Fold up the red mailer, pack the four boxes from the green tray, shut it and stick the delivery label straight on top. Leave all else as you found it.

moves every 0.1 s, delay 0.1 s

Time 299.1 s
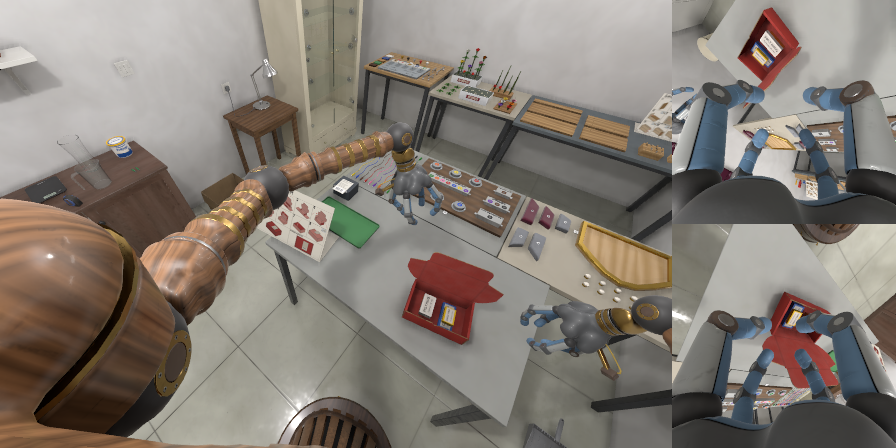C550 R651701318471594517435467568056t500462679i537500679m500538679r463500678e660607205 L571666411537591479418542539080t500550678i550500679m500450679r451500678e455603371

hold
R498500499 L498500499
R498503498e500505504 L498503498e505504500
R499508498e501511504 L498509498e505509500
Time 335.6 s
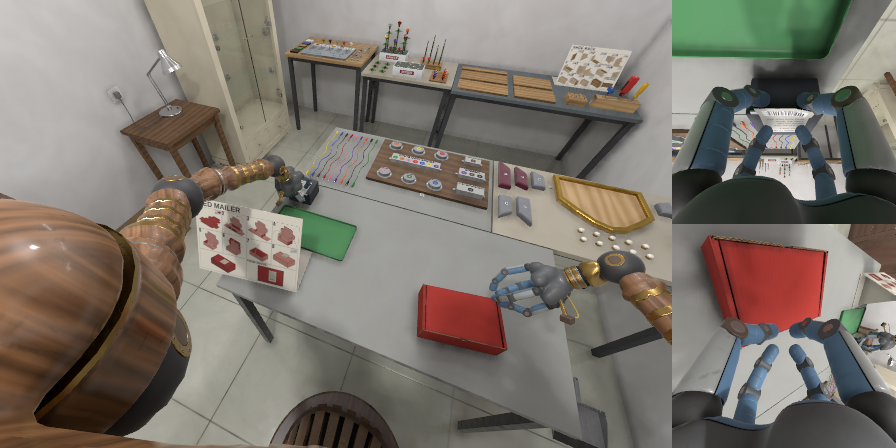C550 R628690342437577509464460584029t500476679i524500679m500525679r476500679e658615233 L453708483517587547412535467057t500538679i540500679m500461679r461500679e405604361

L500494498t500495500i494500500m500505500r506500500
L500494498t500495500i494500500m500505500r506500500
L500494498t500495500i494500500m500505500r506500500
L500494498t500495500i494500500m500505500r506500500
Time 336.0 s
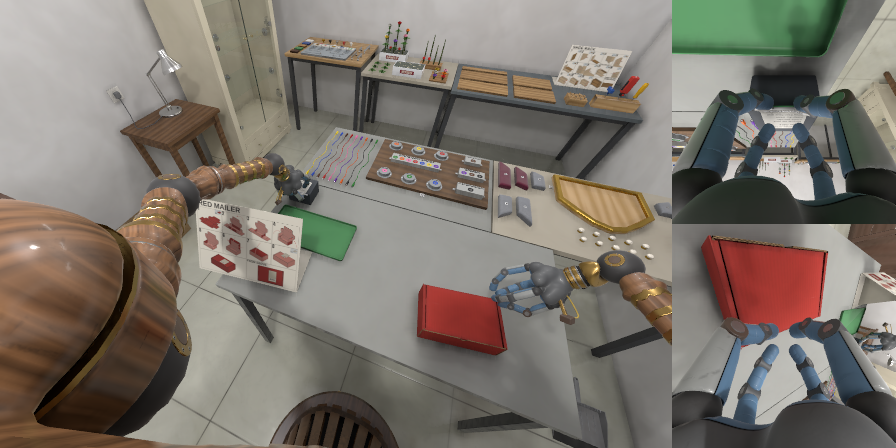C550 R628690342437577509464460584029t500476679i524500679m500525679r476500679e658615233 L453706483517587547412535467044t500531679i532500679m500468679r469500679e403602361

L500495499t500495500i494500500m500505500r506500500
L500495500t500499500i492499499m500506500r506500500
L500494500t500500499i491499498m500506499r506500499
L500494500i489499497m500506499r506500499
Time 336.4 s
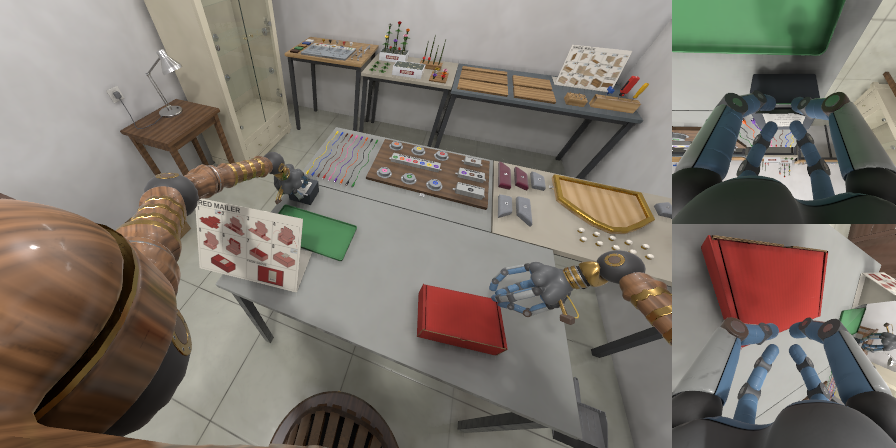C550 R628690342437577509464460584029t500476679i524500679m500525679r476500679e658615233 L453705483517587547412535467035t500529680i531501682m500474679r476500679e403602361

L500494500i487498497m500505500r506500500
Li492498496m500504500r505500500
L499496499m500504500r505500500
L499497498m500505500r506500499
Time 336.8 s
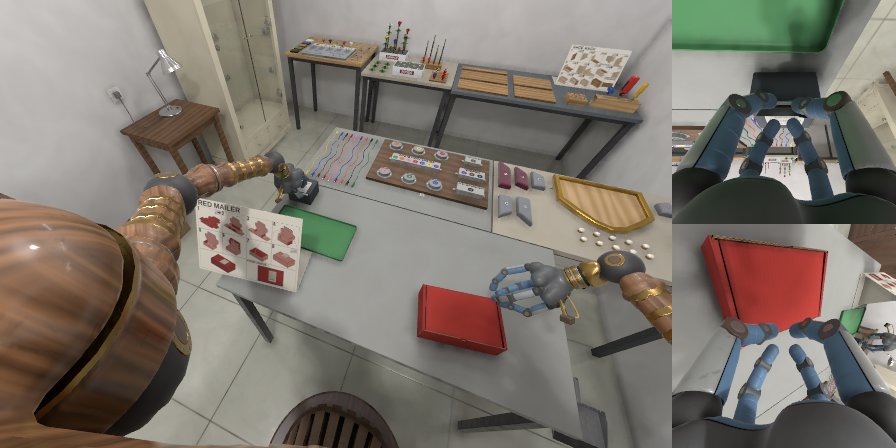C550 R628690342437577509464460584029t500476679i524500679m500525679r476500679e658615233 L453704483517587547412535467029t500528679i531503683m500480679r483500679e403601361

L499497497i491497496m500505500r505500500
L498497496m500505500r505500500
Lm500505500r505500500
L499498497m500505500r506500500
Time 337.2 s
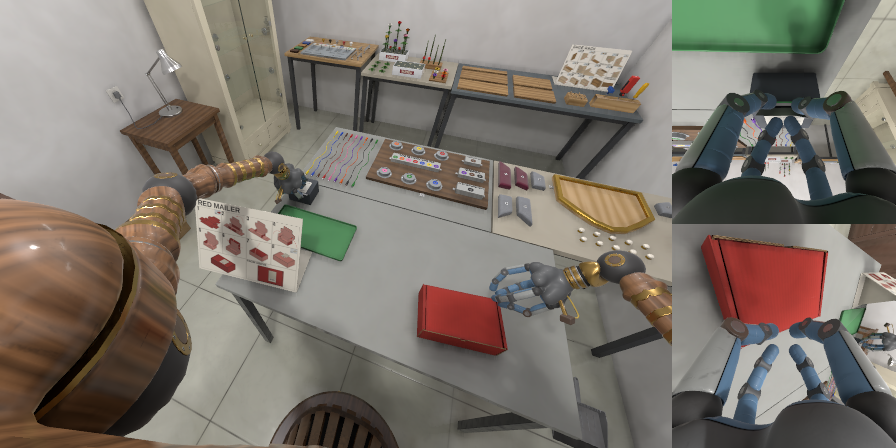C550 R628690342437577509464460584029t500476679i524500679m500525679r476500679e658615233 L453704482517587547412535467024t500528678i528502681m500485679r488500679e401601361

L500501497m500506500r505500500
Lm500506499
L500499498i499500499m499504498r504499498
L500497498t500497499i494500497m499507495r508498495
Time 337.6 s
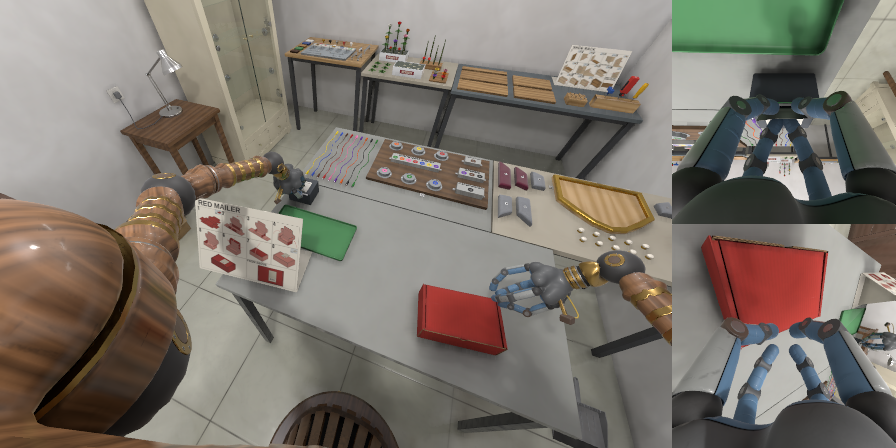C550 R628690342437577509464460584029t500476679i524500679m500525679r476500679e658615233 L453704482517587547412535467020t500528678i523500679m501489680r491502680e401602361

Lt500498501i498500500m499505499r503498499
L500496499t500496501i497500501
L500496499t500496501i503500502
L500496499t500494500r502498499
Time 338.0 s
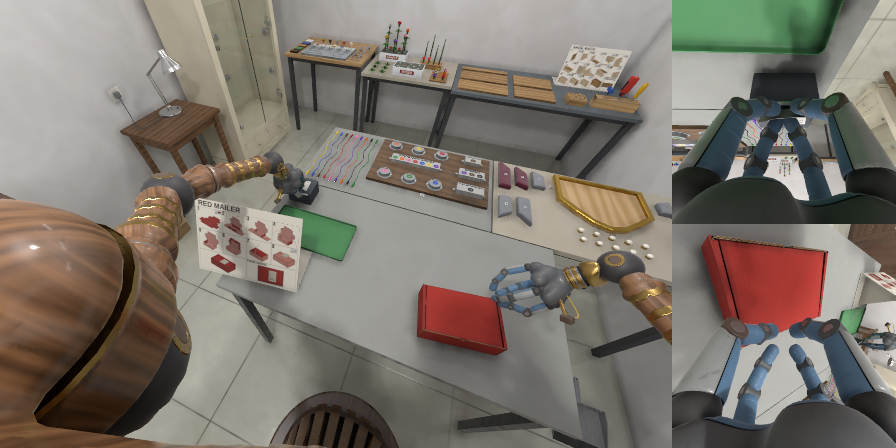C550 R628690342437577509464460584029t500476679i524500679m500525679r476500679e658615233 L453703482517587547412535467015t500525679i520500679m502490681r492502680e401601361

L500496499t500494499i503500500
Lt500498499i495500498m498508496r507497497
Lt500495497i490500496m498512493r511497494
Lt500494496i488500495m498514492r514497493
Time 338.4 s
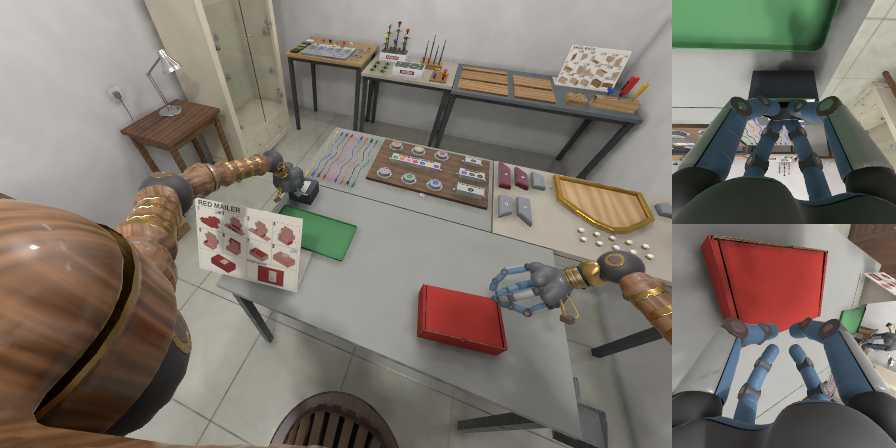C550 R628690342437577509464460584029t500476679i524500679m500525679r476500679e658615233 L453703483517587547412535467011t500522679i521500679m502491680r492503680e401601361

Lt500494497i492501497m498512494r511497494
L500498499t500493496i491502496m498513493r513496493e506498503
L501492501t500492496i491502495m498514492r514496492
L502484503t500493497i492502496m497513493r512496493
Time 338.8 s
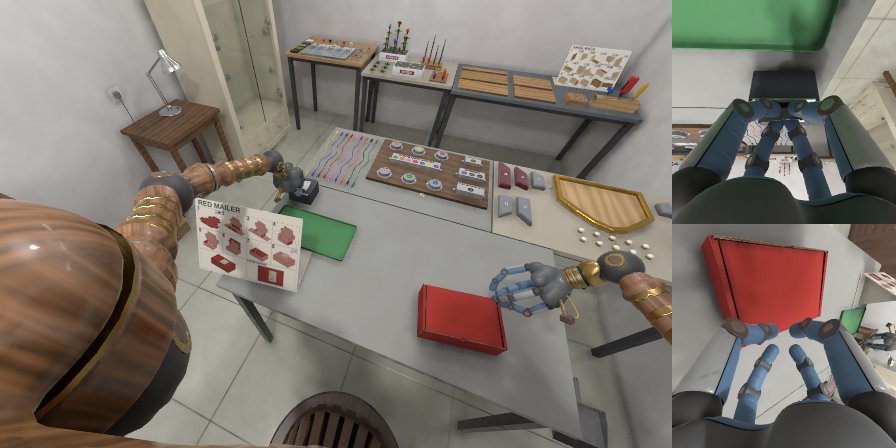C550 R628690342437577509464460584029t500476679i524500679m500525679r476500679e658615233 L453703483517587547412535467010t500522679i518499678m503492680r493504680e401600361

L504479506t500495497i494502497m497511494r510496494
L505477509t500494497i493502496m497512493r512496493
L504477511i492502496
L504477512
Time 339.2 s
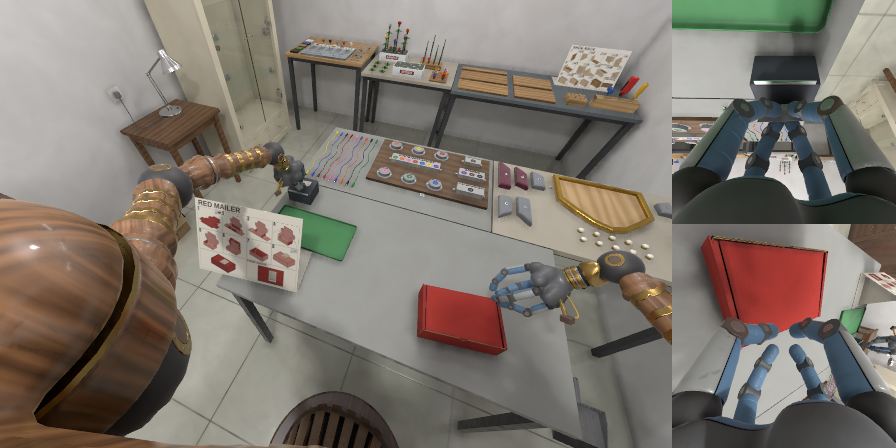C550 R628690342437577509464460584029t500476679i524500679m500525679r476500679e658615233 L455694487517587547412535467008t500521678i518500678m503493680r493504680e403595364

L504474510m497513492r513496493e512487509
L503471508e508484508
L501469505t500494497r513496492e504484506
L503471500i492501496
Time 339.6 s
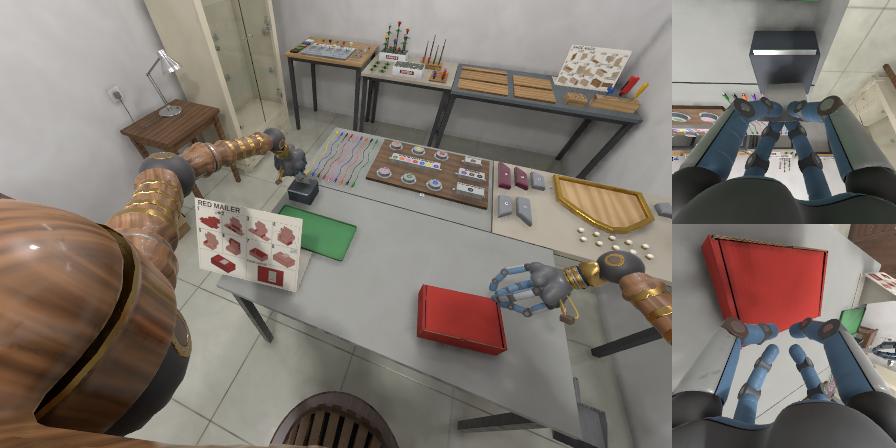C550 R628690342437577509464460584029t500476679i524500679m500525679r476500679e658615233 L456682491517587547412535467008t500521678i517501678m503493680r494504680e403588366

L515482486501500499500
L527495471502499499500m497514492r514496492
L534501462502499500500
L535501460502499499500e492496497
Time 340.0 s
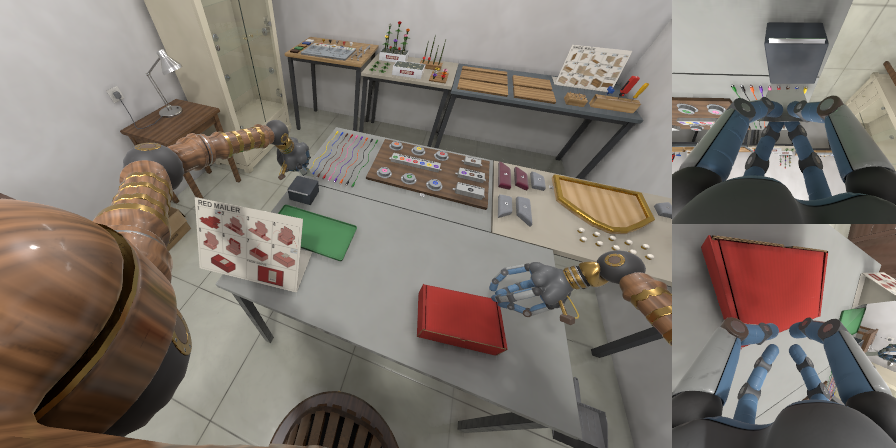C550 R628690342437577509464460584029t500476679i524500679m500525679r476500679e658615233 L465676484517586549413536467008t500520678i517502678m503493680r494504680e397585364

L535501460502500499500i492500496
L535501461502500499500
L536502460502499499500t499494497
L535501460502499499500t499494497e504509500
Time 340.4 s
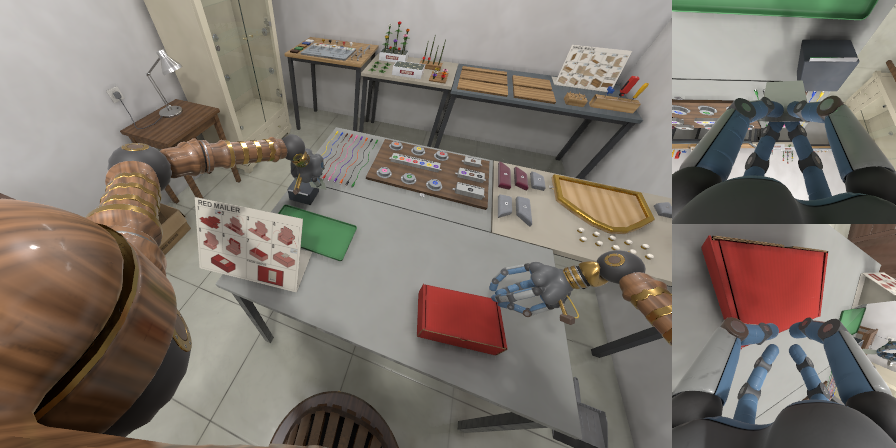C550 R628690342436577509464460584029t500476679i524500679m500525679r476500679e658615233 L480677467518583552414539468008t500520678i516502677m503493680r494504680e394586362

L535501461502500499500t499494497e507507502
L535501461502500499500t499494497
L536501461502499499500t499494497
L535501461502499499500t499494497e514515503
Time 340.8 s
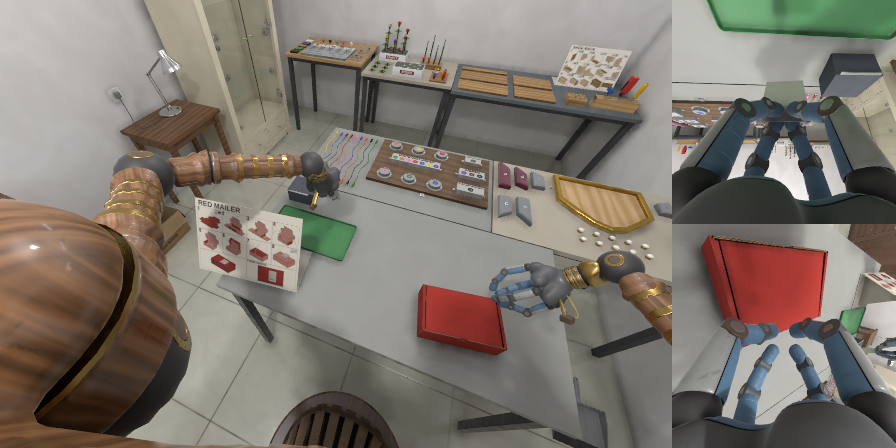C550 R628690342436577509464460584029t500476679i524500679m500525679r476500679e658615234 L496678450518581555415541468008t500520678i516502677m503493680r494504680e396591362

L535501461502499499500t499494497e517514504
L535501461t499494497i493499496e519515504
L535502460502500500500t499494496e522516505
L535501461503499500500t499494497e524516505
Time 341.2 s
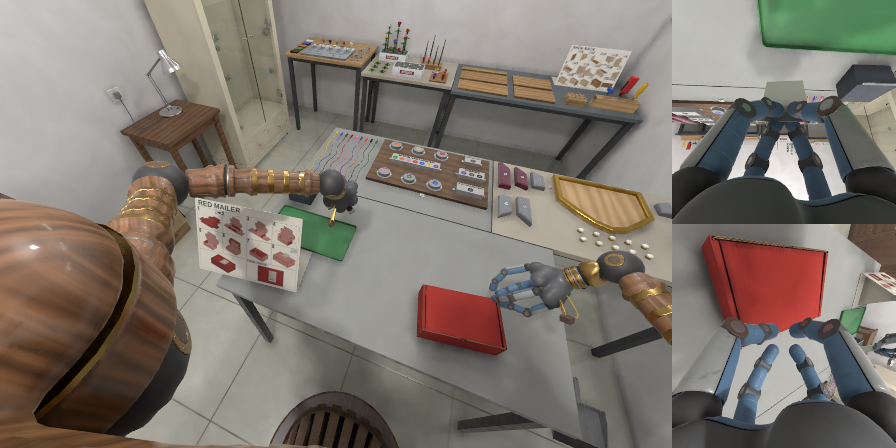C550 R628690342436577509464460584029t500476679i524500679m500525679r476500679e658615234 L512678433518579558415543468008t500520678i516502677m503493680r494504680e403597364

R500499500 L535501461502499499500t499494497e527517505
L535501461502499499500t499494497e528517504
L534502461502499499500t499494497i494499497e531517504
L534501461503499499500t499494497e534516504
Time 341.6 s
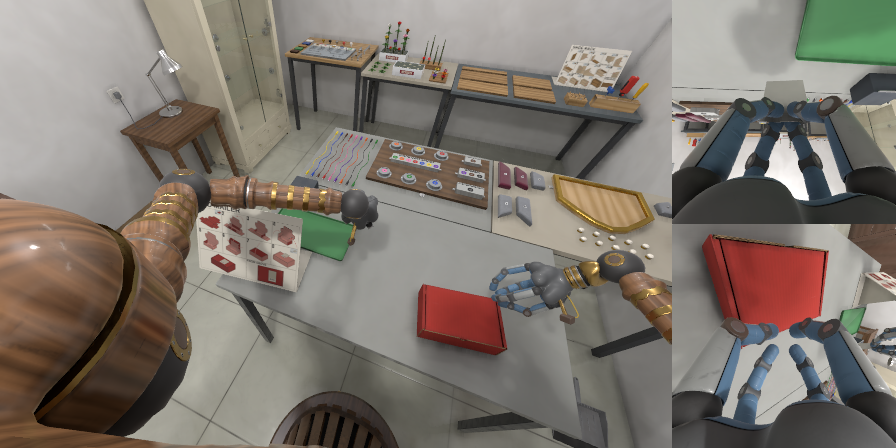C550 R628690342436577509464460584029t500476679i524500679m500525679r476500679e657615234 L526679418518577561416544468007t500520678i516502677m503493680r494504680e411603365

L535501461t499494497e536516503
L535501461502500499500t499494497e539515502
L534501461503499499500t499494497
L534501461503499499500t499494497
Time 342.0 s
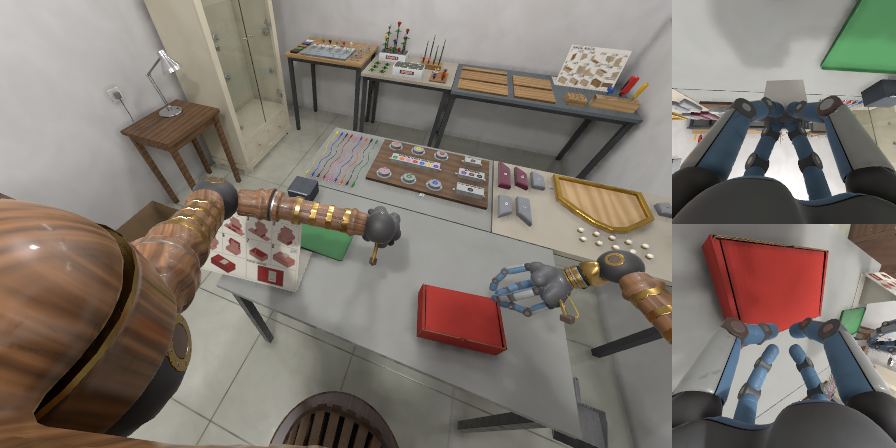C550 R628690342436577509464460584029t500476679i524500679m500525679r476500679e657615234 L542679401519575563417547469007t500520678i516502677m503493680r494504680e426609366

L534501461t499494497e544514497
L534501461502499499500t499494497e546512496
L534501462503499499500t499494497e547513493
L534501461503499499500t499494497e547513491
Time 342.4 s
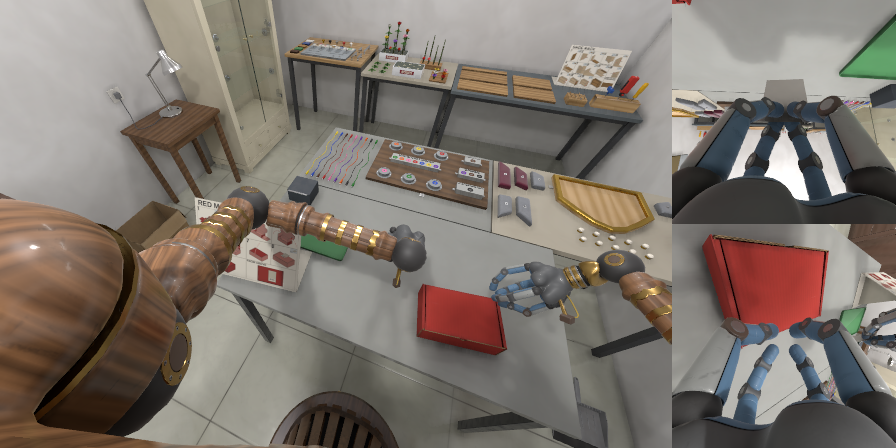C550 R628690342437577509464460584029t500476679i524500679m500525679r476500679e657615234 L559680382518572567418549470007t500520678i516502677m503493680r494504680e450618364

L534500461503500499500t499494497e548511489
L534501461503500499500t499494497i494498497e548510486
L534501461502499499500t499494497e548509483
L534501461502499499500t499494497e548508481
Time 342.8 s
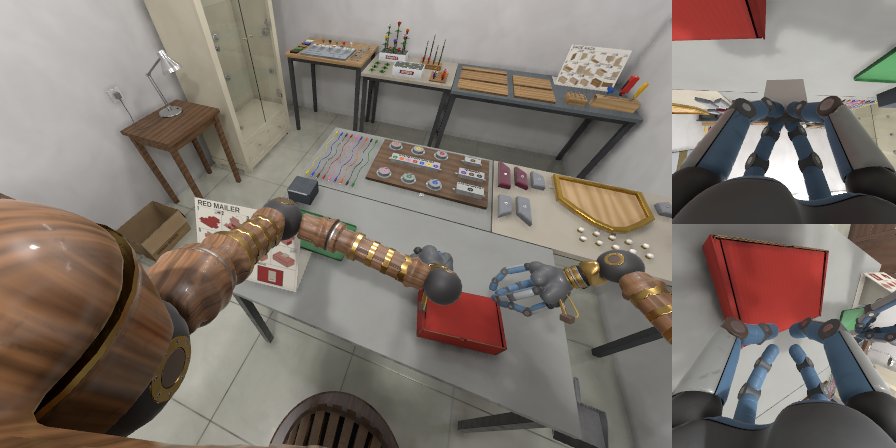C550 R628690342436577509464460584029t500476679i524500679m500525679r476500679e657615234 L575681365518569570419551471007t500520678i516502677m503493680r494504680e471622358

L534501461503500499500t499494497e547507479
L534501461503500499500t499494497e547506477
L534500461502499499500t499494497e546504475
L533500462502499499500t499494497e544502474
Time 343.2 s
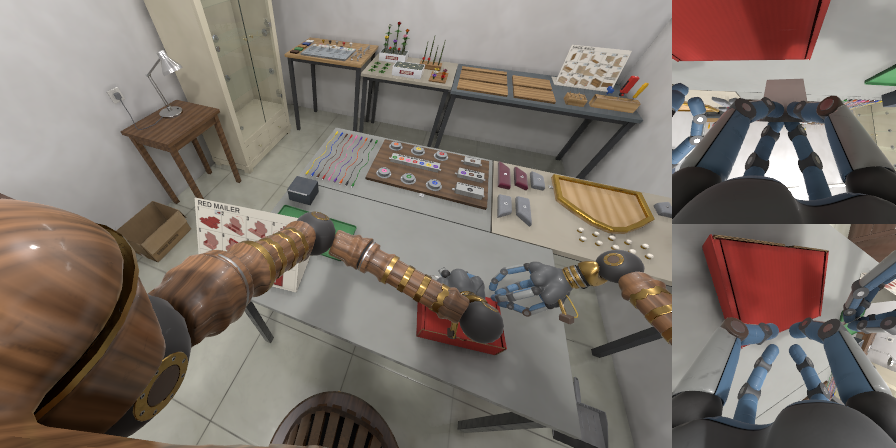C550 R627690343436577509464460584029t500476679i524500679m500525679r476500679e657615234 L589681350518567572420552472007t500520678i516502677m503493680r494504680e486625351

L527500469502500499500t499494497
L520500477t499494497
L511499486501500499500t499494497
L504499492t499494497
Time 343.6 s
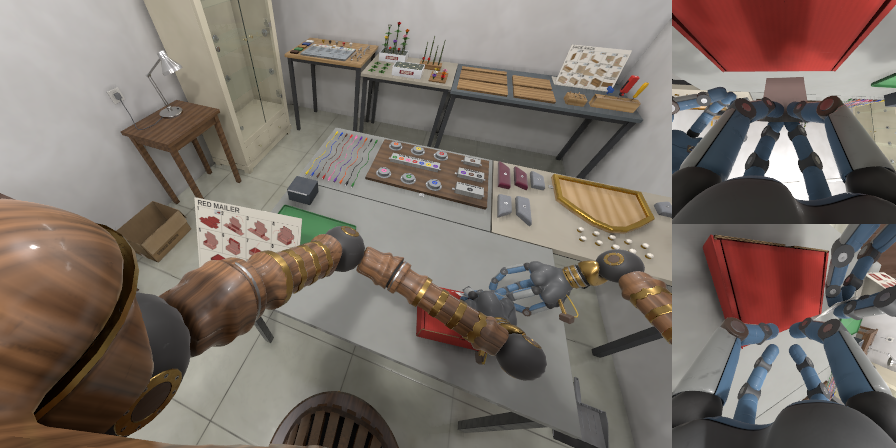C550 R627690343436577509464460584029t500476679i524500679m500525679r476500679e656615235 L601682337517565574420553472007t500520678i516502677m503493680r494504680e502625341

L501500496t499494497
Lt499494497
Lt499494497
Lt499494497
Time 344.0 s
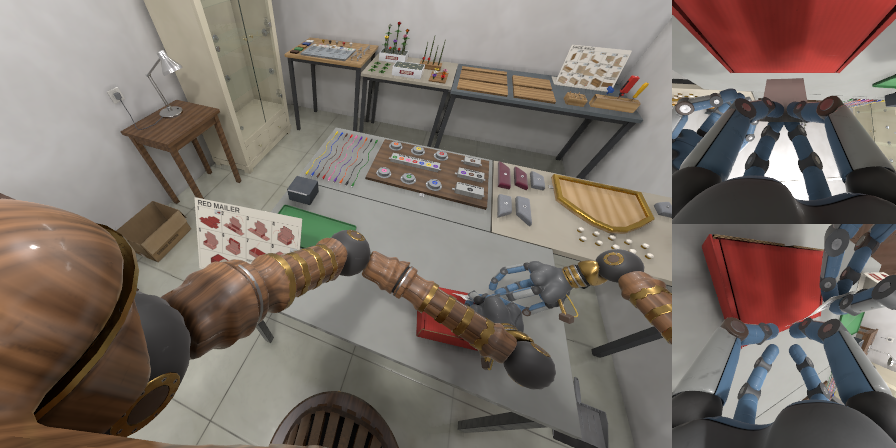C550 R627690343436577509464460584029t500476679i524500679m500525679r476500679e657615235 L603682335518564575421554472007t500520678i516502677m503493680r494504680e504626339

Lt499494497
Lt499494497
R498498500 L498499500t499494497
L498499501t499494497
Lt499495497
Lt499495497
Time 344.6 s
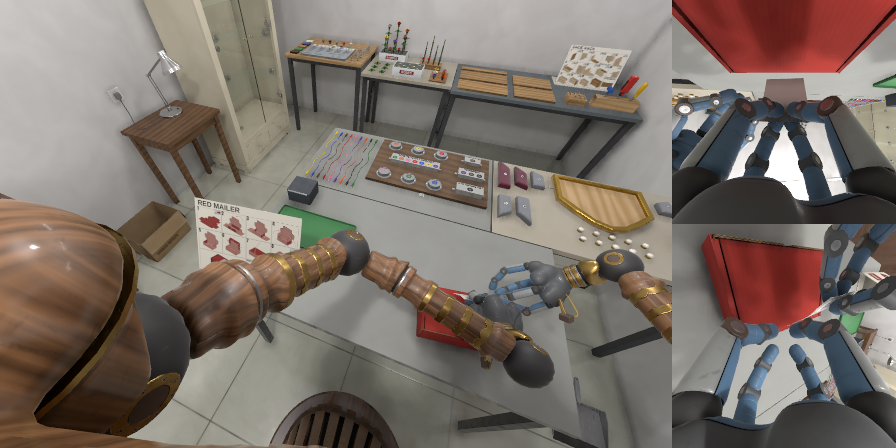C550 R627690343436577509464460584029t500476679i524500679m500525679r476500679e657615235 L603682335518564575421554472007t500520678i516502677m503493680r494504680e504626339

L498499499t499494497
Lt499494497
L499504500t499494497
L499513502t499495497m497514491
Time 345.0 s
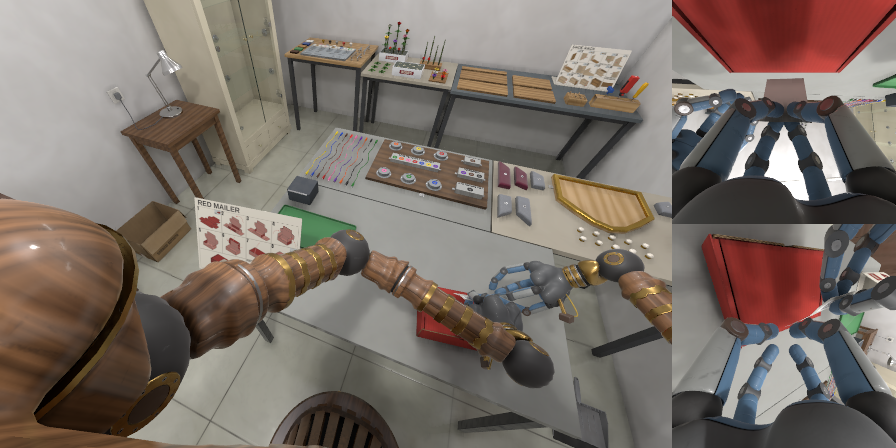C550 R627690343436577509464460584029t500476679i524500679m500525679r476500679e657615235 L603682335518564574421554472007t500520678i516502677m503493680r494504680e503626339

L499517503t499495497e500503497
L499514502t499495497
L498510497t499494497
L496510491t499495498
